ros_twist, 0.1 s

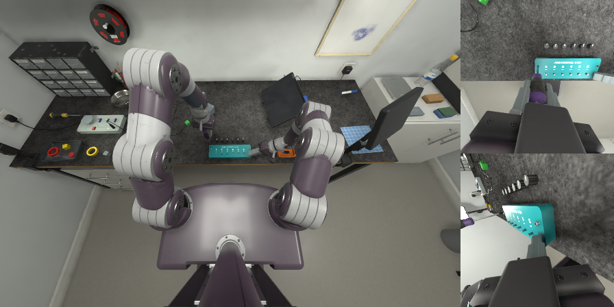R 395 -119 46, -1 81 -59, 2 -59 -81, 0. L 432 120 202, 1 -1 -100, -17 -98 1, 30. Base. Head 0 64. Camera 0 -1 856, 44 0 -90, 0 -100 0

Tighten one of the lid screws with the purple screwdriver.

right_twist: {linear: {x: 0.000, y: 0.000, z: 0.000}, angular: {x: 0.00, y: 0.00, z: 0.00}}
right_gripper: {position: 0.000}
left_twist: {linear: {x: -0.001, y: -0.003, z: -0.001}, angular: {x: -0.03, y: 0.00, z: -2.00}}
left_gripper: {position: 0.000}
cmd_vel: {linear: {x: 0.000, y: 0.000}, angular: {z: 0.00}}
head: {pan: 0.00, tilt: 0.00}
